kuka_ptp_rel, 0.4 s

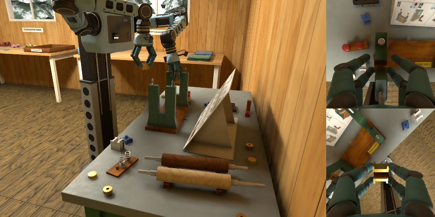R joints 121 52 -115 117 -73 82 1, 417 -189 299, 0 0 -100, -52 -86 0, 27, tips 19 -21 130, 19 22 130, -19 22 130, -19 -22 130. L joints 99 29 -111 112 -104 74 11, 450 79 191, 24 7 -97, 26 -97 0, 44, tips 19 30 130, 19 -30 131, -19 -23 136, -19 23 136. Torso joints 761. Base. Camera 1047 -1047 481, -49 80 -36, 85 52 1

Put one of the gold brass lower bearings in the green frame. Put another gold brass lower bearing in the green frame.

R: GRIP(11.8)
L: PTP_REL {A1 -0.19, A2 -10.67, A3 -9.29, A4 9.45, A5 -26.21, A6 15.06, A7 25.54}
